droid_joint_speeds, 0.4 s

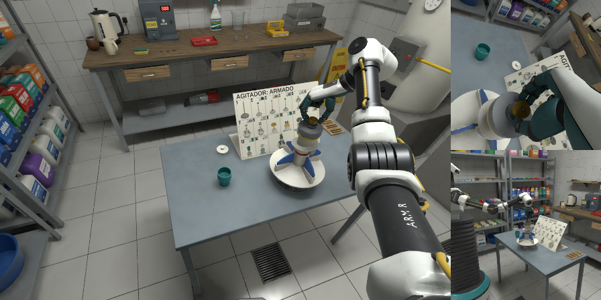R joints 64 40 52 56 -103 -62, 560 -496 308, 0 0 -100, 67 75 0, 28, tips 15 25 124, 23 68 125, 6 67 125, -10 40 66, -22 39 59. Torso joints 348. Base. Head -18 42. Camera 89 -31 733, 68 -23 -70, -31 -95 1

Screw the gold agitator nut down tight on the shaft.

[-0.65, 0.16, 0.96, -0.09, 0.45, 1.45, 0.91, 0.003, 0.015, -0.007, -0.001, 0.000, -0.003, 0.001, 0.000, -0.004, 0.000, 0.000, -0.004, 0.002, 0.000, -0.005, 0.000, 0.000, 0.000, 0.000, 0.00, 0.00]
